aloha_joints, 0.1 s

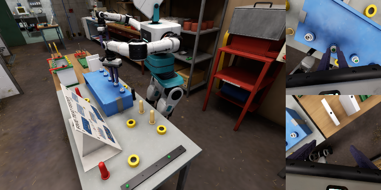R joints 138 75 -122 100 -76 102 53, 400 -440 275, 0 0 -100, -50 -87 0, 128. L joints 97 29 -97 104 -85 85 123, 429 93 149, 0 0 -100, 75 -66 0, 23. Torso joints 361. Base. Camera 529 1015 643, -26 -78 -57, -94 34 -4
[1.700, 0.506, -1.699, 1.812, -1.476, 1.484, 2.144, 0.18, 2.402, 1.306, -2.124, 1.742, -1.332, 1.786, 0.924, 1.00, 0.361, 0.000, 0.000, 0.000]

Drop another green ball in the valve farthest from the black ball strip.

[1.700, 0.506, -1.698, 1.812, -1.476, 1.485, 2.144, 0.22, 2.402, 1.306, -2.124, 1.742, -1.332, 1.786, 0.924, 1.00, 0.361, 0.000, 0.000, 0.000]
